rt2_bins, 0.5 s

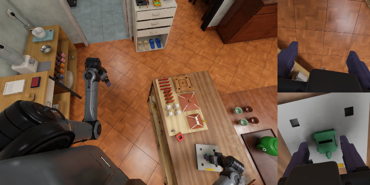R 426 -453 852, 0 0 -100, 58 -82 0, 60. L 321 480 1028, 0 0 -100, 0 -100 0, 94. Base. Head 41 69. Camera 202 36 1762, 27 24 -93, 65 -76 0

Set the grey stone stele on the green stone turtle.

0 125 185 141 128 127 65 92 128 128 128 128 128 128 0 128 128 128 128 128
